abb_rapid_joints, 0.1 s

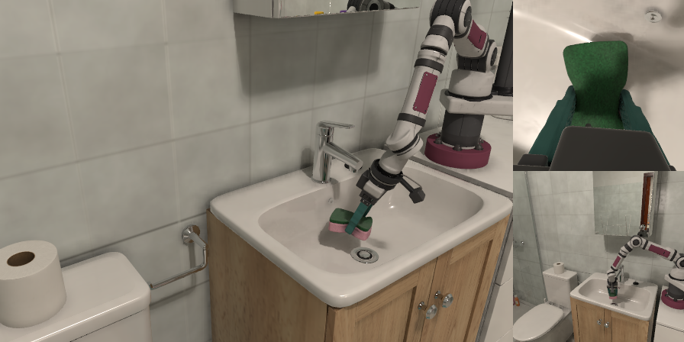R joints 30 61 92 -50 40 111, 327 -292 83, -19 -31 -93, -89 45 3, 45. Camera 1275 -386 638, -90 -14 -42, -15 99 1
MoveAbsJ [30.2,61.4,91.5,-50.1,39.9,110.6], vmax, fine, tool0;
g_MoveTo 45.2;

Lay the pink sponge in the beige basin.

MoveAbsJ [30.8,64.6,94.5,-55.1,34.6,119.5], vmax, fine, tool0;
g_MoveTo 43.4;
